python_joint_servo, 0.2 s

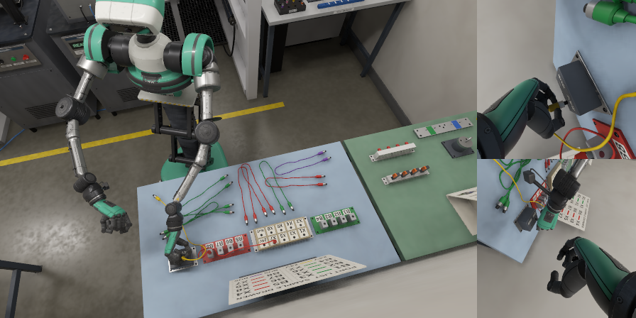R joints 70 16 -73 56 99 -24 -106, 703 32 1072, 85 16 -50, -17 98 1, 14, tips 17 26 106, 17 67 108, 6 43 74, -10 40 66, -21 39 59. L joints 62 18 -83 38 -6 -34 19, 731 279 925, 48 74 -46, -81 58 7, 2, tips 19 -33 106, 19 -57 107, 7 -45 62, -10 -43 56, -22 -41 51. Torso joints 381. Base. Camera 801 542 2021, -46 -12 -88, -20 98 -3
right.servo_j([1.217, 0.288, -1.278, 0.986, 1.734, -0.418, -1.845])
right.gripper.move(0.014)
right.move_thumb(0.017, 0.026, 0.106)
right.move_index(0.017, 0.067, 0.108)
right.move_middle(0.006, 0.043, 0.074)
right.move_ring(-0.010, 0.040, 0.066)
right.move_little(-0.021, 0.039, 0.059)
left.servo_j([1.083, 0.316, -1.447, 0.669, -0.100, -0.598, 0.338])
left.gripper.move(0.002)
left.move_thumb(0.019, -0.033, 0.106)
left.move_index(0.019, -0.057, 0.107)
left.move_middle(0.007, -0.045, 0.062)
left.move_ring(-0.010, -0.043, 0.056)
left.move_little(-0.022, -0.041, 0.051)
torso.move(0.381)
base.move(0.000, 0.000, 0.000)

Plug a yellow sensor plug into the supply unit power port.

right.servo_j([1.217, 0.282, -1.275, 0.977, 1.738, -0.421, -1.853])
right.move_ring(-0.010, 0.041, 0.065)
left.servo_j([1.080, 0.305, -1.449, 0.646, -0.104, -0.586, 0.342])
left.gripper.move(0.000)
left.move_thumb(0.020, -0.046, 0.100)
left.move_index(0.021, -0.045, 0.100)
left.move_middle(0.007, -0.045, 0.063)
left.move_little(-0.021, -0.042, 0.051)
